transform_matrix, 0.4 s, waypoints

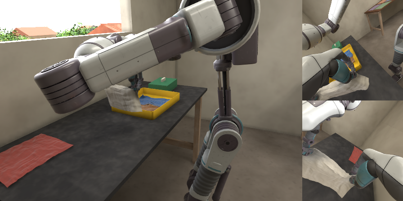R 577 -93 254, 0 1 -100, 24 97 1, 0, tips 18 44 152, 26 61 154, 6 69 152. L 387 -47 254, -1 0 -100, 23 97 0, 0, tips 26 -57 151, 30 -77 153, 5 -61 155. Base. Camera -4 922 565, 28 -90 -35, -96 -29 -3
right matrix: -0.972 0.236 -0.003 0.577 0.236 0.972 0.006 -0.093 0.004 0.006 -1.000 0.254; gripper: 0.000; thumb: 0.018 0.044 0.152; index: 0.026 0.061 0.154; middle: 0.006 0.069 0.152
left matrix: -0.972 0.235 -0.007 0.387 0.235 0.972 0.000 -0.047 0.007 -0.002 -1.000 0.254; gripper: 0.000; thumb: 0.026 -0.057 0.151; index: 0.030 -0.077 0.153; middle: 0.005 -0.061 0.155
base: 0.000 0.000 0.000

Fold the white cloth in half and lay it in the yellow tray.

right matrix: -0.972 0.235 -0.005 0.575 0.235 0.972 0.004 -0.157 0.006 0.002 -1.000 0.254; thumb: 0.024 0.066 0.145; index: 0.028 0.044 0.148; middle: 0.006 0.067 0.151
left matrix: -0.970 0.241 0.000 0.385 0.241 0.970 0.003 -0.111 0.001 0.003 -1.000 0.254; thumb: 0.024 -0.072 0.144; index: 0.030 -0.071 0.151; middle: 0.007 -0.053 0.150
